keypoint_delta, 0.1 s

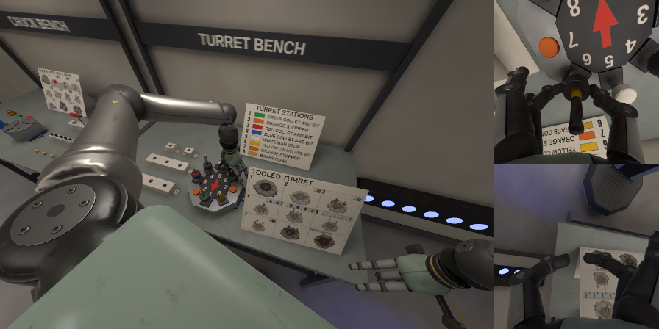R 393 551 49, -6 100 0, -100 -6 3, 18, tips 0 -19 129, 23 102 129, 0 17 131, -23 102 129. L -71 633 486, 0 100 1, -77 -1 64, 33, tips 0 26 144, 23 -79 145, 0 -25 146, -23 -77 145. Base. Head 32 50. Camera 753, 0 77 64, 100 0 0

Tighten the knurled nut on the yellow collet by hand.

R500500500496500500505500499t500500500i500500500m500500500r500500500 L500499499518500498483500505t500466484i500501500m500547472r500499499
